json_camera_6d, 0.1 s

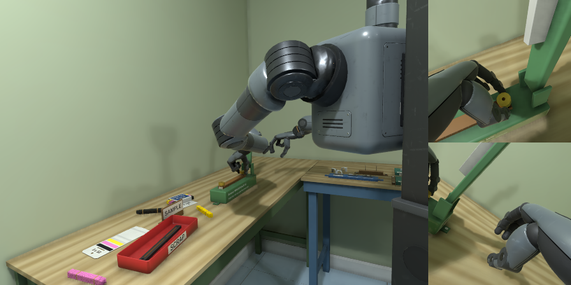R 323 52 1401, -24 91 33, -75 -39 53, 38, tips 17 20 123, 26 74 124, 6 74 124, -13 40 67. L 130 138 1300, 31 87 38, 84 -6 -55, 13, tips 16 -26 123, 25 -67 125, 6 -45 63, -14 -43 57. Camera 392, -5 -99 -13
{"right": {"position": [0.323, 0.052, 1.401], "rotation": [-0.613, 0.119, -0.781, -0.753, -0.387, 0.532], "gripper": 0.038, "thumb": [0.017, 0.020, 0.123], "index": [0.026, 0.074, 0.124], "middle": [0.006, 0.074, 0.124], "ring": [-0.013, 0.040, 0.067]}, "left": {"position": [0.130, 0.138, 1.300], "rotation": [0.457, -0.485, 0.746, 0.835, -0.055, -0.547], "gripper": 0.013, "thumb": [0.016, -0.026, 0.123], "index": [0.025, -0.067, 0.125], "middle": [0.006, -0.045, 0.063], "ring": [-0.014, -0.043, 0.057]}}

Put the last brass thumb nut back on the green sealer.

{"right": {"position": [0.323, 0.052, 1.401], "rotation": [-0.613, 0.119, -0.781, -0.753, -0.388, 0.532], "gripper": 0.038, "thumb": [0.016, 0.020, 0.124], "index": [0.026, 0.074, 0.124], "middle": [0.006, 0.074, 0.125], "ring": [-0.013, 0.041, 0.067]}, "left": {"position": [0.130, 0.138, 1.300], "rotation": [0.457, -0.486, 0.745, 0.835, -0.053, -0.547], "gripper": 0.019, "thumb": [0.016, -0.022, 0.123], "index": [0.025, -0.071, 0.125], "middle": [0.006, -0.044, 0.068], "ring": [-0.014, -0.042, 0.062]}}
